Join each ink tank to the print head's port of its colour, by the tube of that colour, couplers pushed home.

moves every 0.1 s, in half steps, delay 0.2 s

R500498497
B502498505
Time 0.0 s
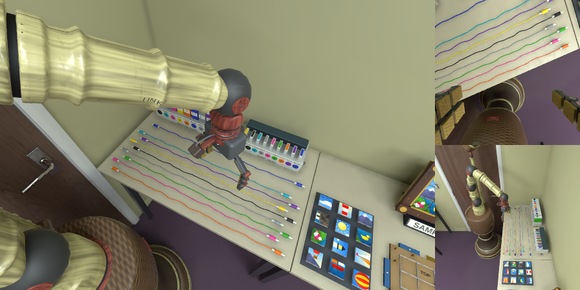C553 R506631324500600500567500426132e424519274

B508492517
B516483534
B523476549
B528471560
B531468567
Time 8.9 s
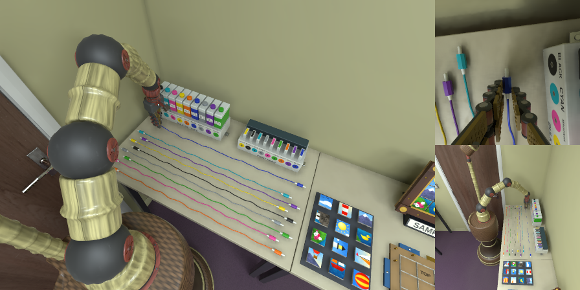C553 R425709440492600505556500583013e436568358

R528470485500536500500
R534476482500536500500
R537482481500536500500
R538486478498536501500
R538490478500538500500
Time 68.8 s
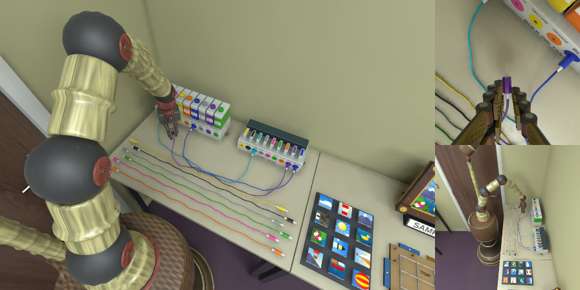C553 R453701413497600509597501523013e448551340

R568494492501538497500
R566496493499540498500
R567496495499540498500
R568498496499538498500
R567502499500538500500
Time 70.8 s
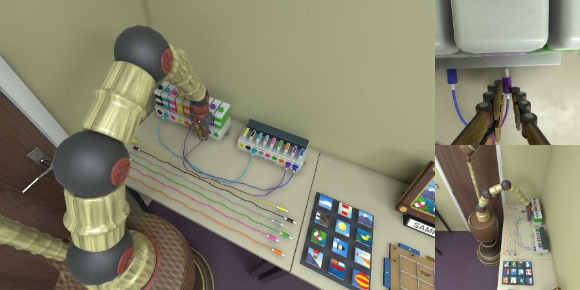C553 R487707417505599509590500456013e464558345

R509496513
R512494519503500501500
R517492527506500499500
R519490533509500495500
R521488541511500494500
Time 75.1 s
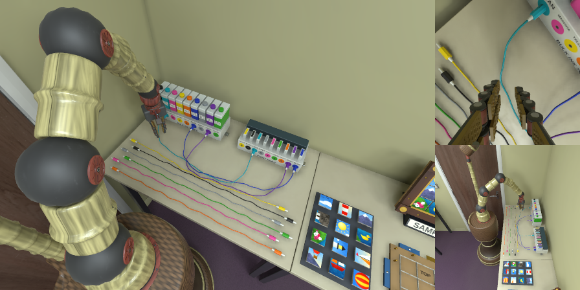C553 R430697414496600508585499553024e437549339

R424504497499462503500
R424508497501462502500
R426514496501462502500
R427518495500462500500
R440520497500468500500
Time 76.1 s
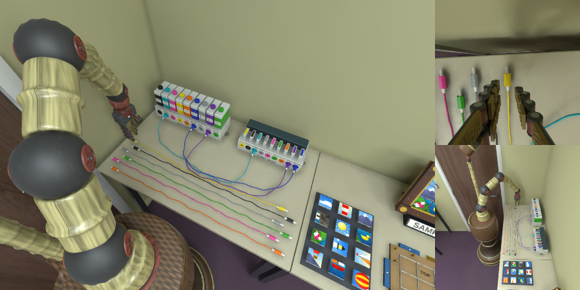C553 R399704414492600504544500590024e422555343

R501516497
R501536497499500503500
R501544497
R503534501
R501524497
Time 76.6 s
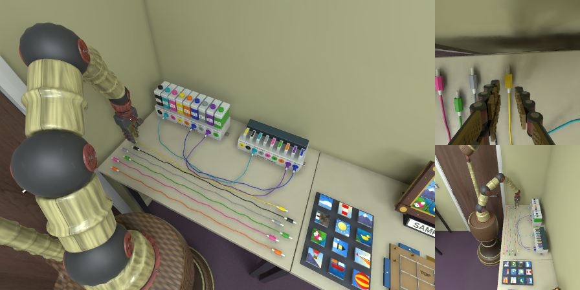C553 R399710414491600504545501590024e422559346

R501516497
R501508497
hold
hold
hold
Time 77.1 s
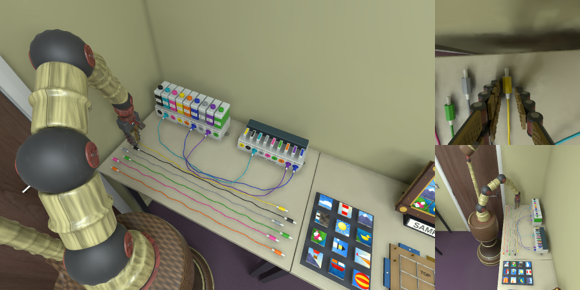C553 R399715414491599504545501589024e421562348

R500496496500500500476
hold
hold
hold
hold
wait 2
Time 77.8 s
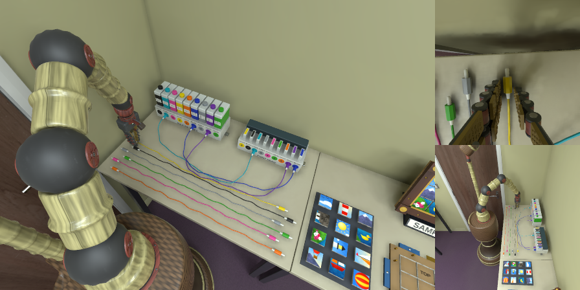C553 R399715413491600504545501589014e421562348

hold
hold
hold
hold
hold
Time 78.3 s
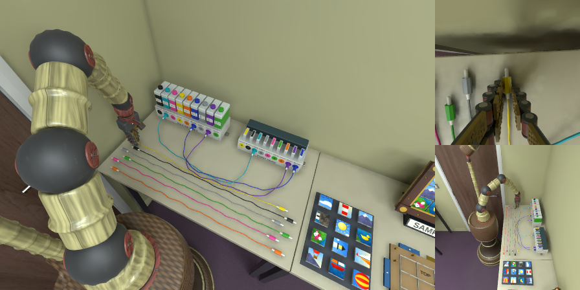C553 R399715413491600504545501589013e421562348

R506486499500504500500
R513466502500514500500
R518452504500524500500
R523450506500532500500
R530458509500538500500
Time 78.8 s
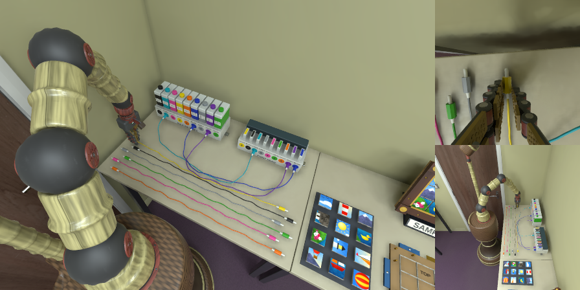C553 R401710414491599505553501585013e423559346

R535464511499540498500
R539472514499540498500
R543478514500540500500
R545486513502540499500
R546490515502538499500
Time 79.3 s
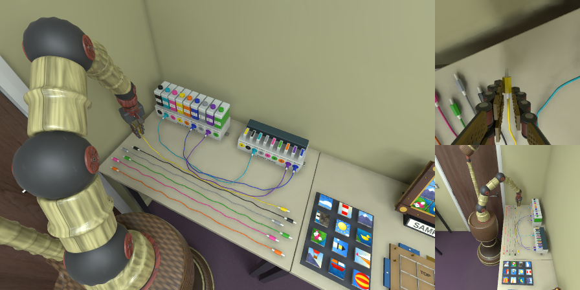C553 R409702418493600507577501563013e428554344

R546494515501538497500
R546494515499540498500
R548496514500540500500
R548496514500538500500
R548496514502538499500
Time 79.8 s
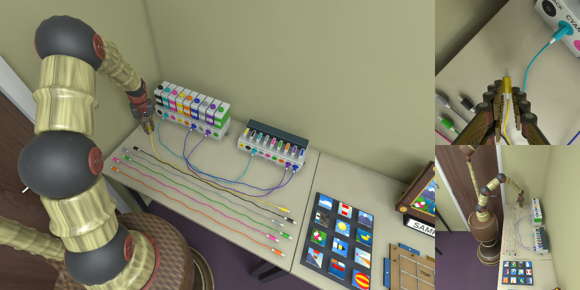C553 R421701422497600509595500531013e433554345

R548494514502540499500
R546494515499540498500
R546496515499540498500
R546500515502540499500
R547502516502538499500
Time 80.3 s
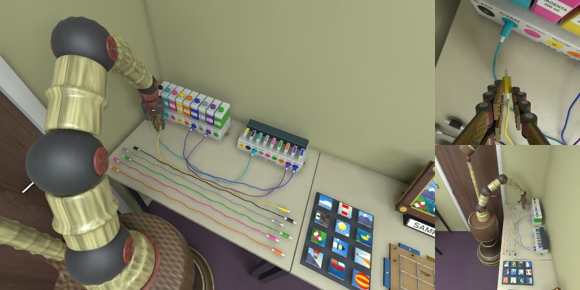C553 R434701427500600509600500495013e438556347

R543506518500538500500
R538514521500540500500
R531522520502530499500
R520522517502514499500
R512516510
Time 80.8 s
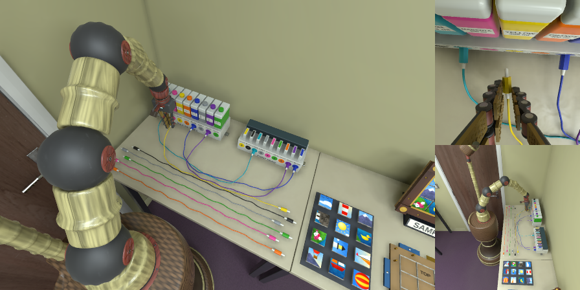C553 R446705433503600508591500458013e442561352

R505506502
hold
hold
hold
R503494501500502500500
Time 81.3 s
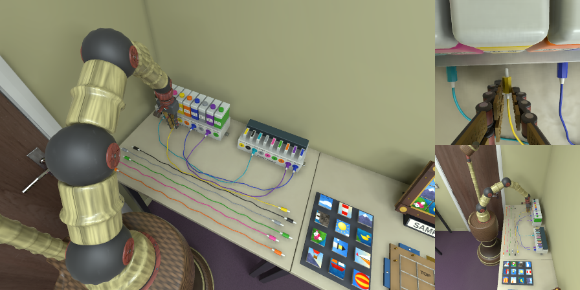C553 R447707435504600509590500457013e443563354

R505492504
R506492508500502500500
R507494510
R508496512
R509496513502500499500
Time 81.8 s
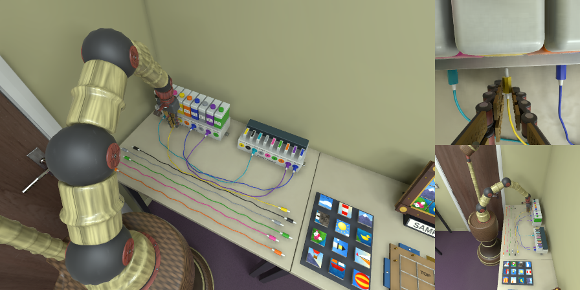C553 R448707436504600509590500456013e443564354

R513492520505500497500
R515490528507500496500
R517488534509502495500
R520486539512502496500
R521484541513500495500
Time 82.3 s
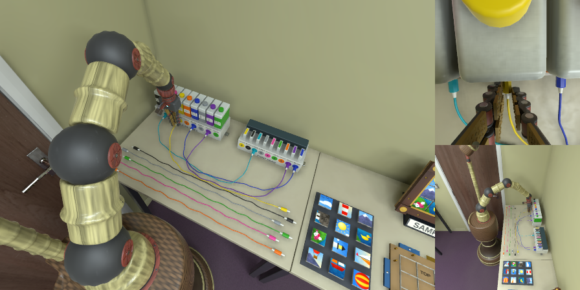C553 R449707439505600508590499456013e444567356

R519484537
R513486525508502498500
R506490511506502499500
R501492502504502498500
R500494496502502499500
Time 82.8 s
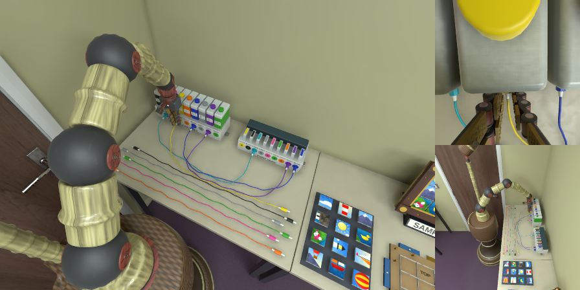C553 R449707440504600508590500456013e444567357

R499494494
hold
hold
R500494496502502499511
hold
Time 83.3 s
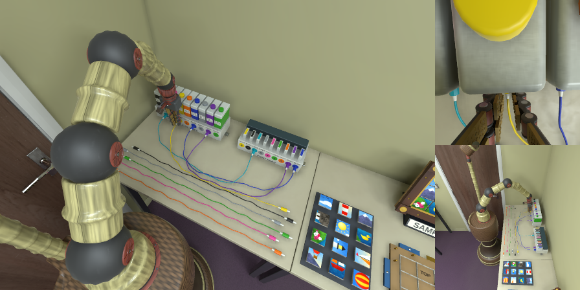C553 R449707440504600509590500456013e444566356

hold
hold
R499494494
hold
R501496497500500500500
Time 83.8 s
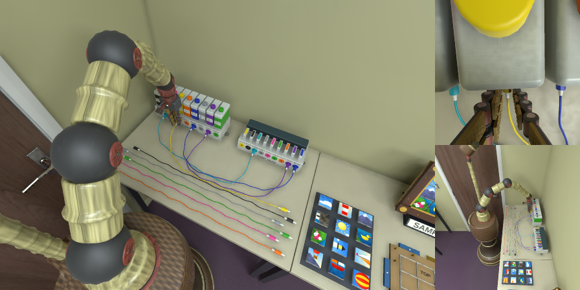C553 R449707439504599509589500455023e444565355

hold
R503486492
R502464478500502500500
R512448462500508500500
R530448446500516500500
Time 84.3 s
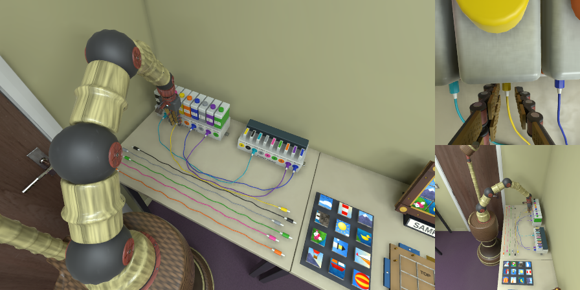C553 R450703437505600509589500454024e444563353

R552462435500522500500
R568480431500526500500
R575492432498526501500
R578496433498526501500
R578498433497526499500
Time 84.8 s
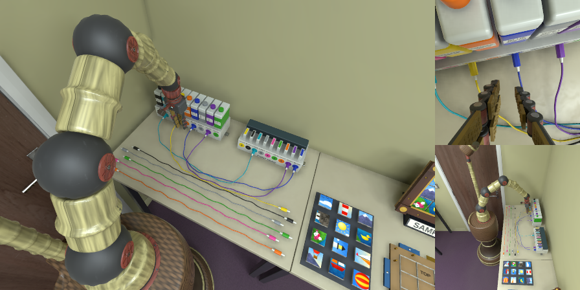C553 R463696422506599508579501438024e450552342

R577498431499526498500
R577498431499526498500
R577498431500528500500
R578498433500528500500
R578498433499526498500
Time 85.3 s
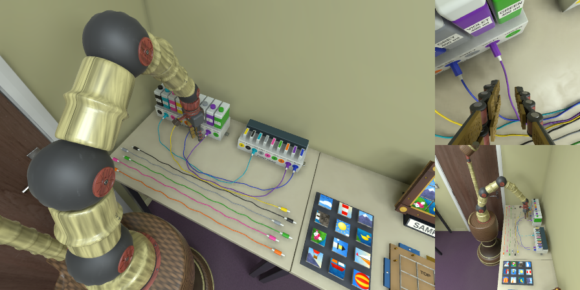C553 R484696404507600507561501421024e460547334

R577498431499526498500
R578498433499526498500
R578498433497526499500
R578498433497526499500
R577498431499526498500
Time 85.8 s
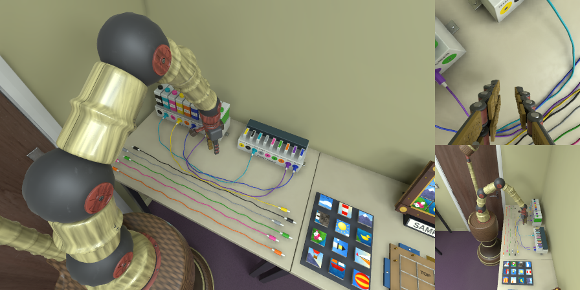C553 R505697387508600504540501408024e470545325

R577498431499526498500
R578498433499526498500
R578498433499526498500
R578498433499526498500
R578498433499528498500
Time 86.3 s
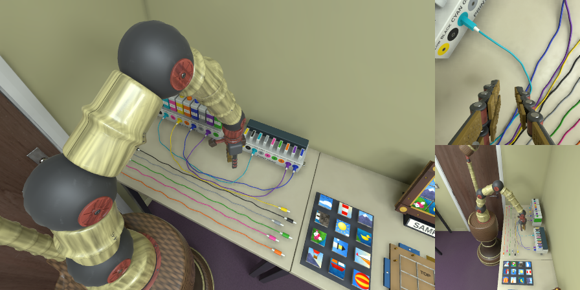C553 R528697367509600502514500401024e480544317

R579498434499528498500
R579498434499526498500
R576498434499526498500
R575498432499526498500
R576500434499526498500
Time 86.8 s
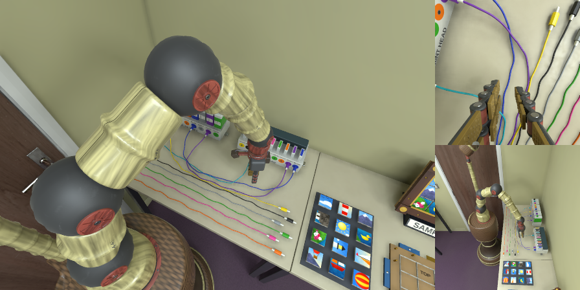C553 R549698349509600500489501401024e490546309

R577506435499526498500
R572514438499526498500
R567520443499524498500
R554520452499520498500
R540518464499516498500
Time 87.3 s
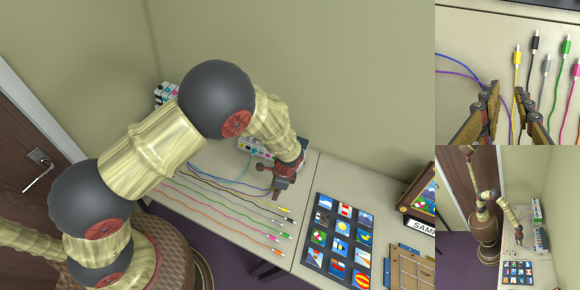C553 R567701334509600498469501405024e503551303

R525512478499510498500
hold
hold
hold
R497496499
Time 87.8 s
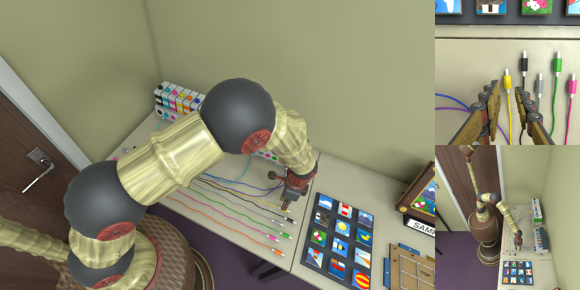C553 R573704329509600497461500408024e507554301

hold
hold
R496496500
hold
hold
hold
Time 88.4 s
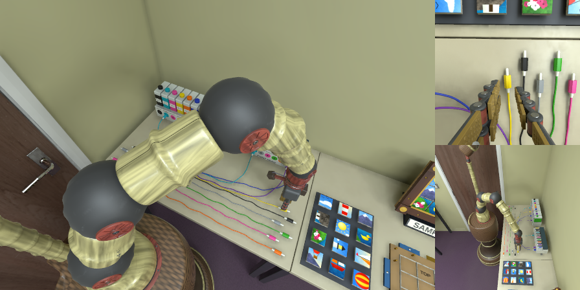C553 R573704329509600497461500408024e507554301

R496516500
R494534501500498500500
R494540501
R496534500
R495526498
